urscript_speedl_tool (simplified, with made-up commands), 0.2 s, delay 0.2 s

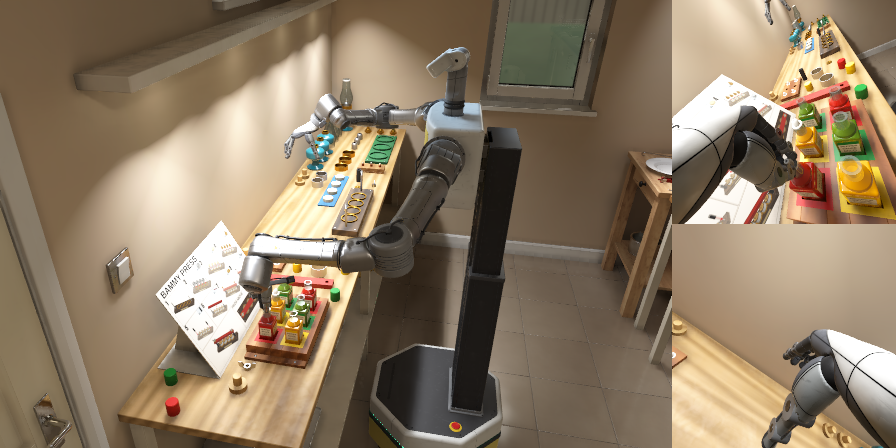R -137 766 1993, 0 100 0, -98 0 21, 104, tips 9 -10 133, 25 112 135, 7 113 135, -11 113 131. L -205 925 1217, 5 99 10, 27 9 -96, 3, tips 17 -39 134, 27 -58 137, 7 -57 133, -11 -46 60. Base. Camera 1915, 0 48 88, 100 0 0

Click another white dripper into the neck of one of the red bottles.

right: speedl(in_tool([0.001, -0.002, -0.001, 0.00, 0.00, 0.00]), a=5)
right: rq_move(0)
right: set_thumb([0.000, 0.000, 0.000])
right: set_index([0.000, 0.000, 0.000])
right: set_middle([0.000, 0.000, 0.000])
right: set_ring([0.000, 0.000, 0.000])
left: speedl(in_tool([0.001, 0.001, -0.017, -0.01, -0.02, 0.00]), a=5)
left: rq_move(236)
left: set_thumb([-0.003, 0.014, -0.001])
left: set_index([-0.003, -0.012, 0.001])
left: set_middle([0.000, -0.014, -0.001])
left: set_ring([0.000, 0.000, 0.000])
set_base([0.000, 0.000, 0.00])
